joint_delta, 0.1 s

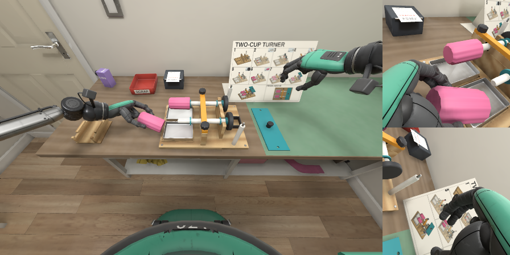R joints 80 91 -69 112 99 -40 -32, 521 -353 243, 41 -6 -91, 68 69 25, 41, tips 15 19 124, 24 75 126, 6 75 126, -10 40 66, -22 39 60. L joints 63 76 -77 107 130 -31 -2, 468 180 108, -20 -73 -65, -97 25 1, 47, tips 16 -16 124, 23 -79 125, 6 -77 125, -10 -43 56, -22 -41 51. Torso joints 266. Base. Head 0 46. Camera 123 0 494, 62 0 -78, 0 -100 0

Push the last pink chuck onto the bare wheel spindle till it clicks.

R500500500500500500500499t500500500i500499499m500500500l500500500 L489488489503517538573485t503464489i498518496m500519495r500500500l501501500 B500500500
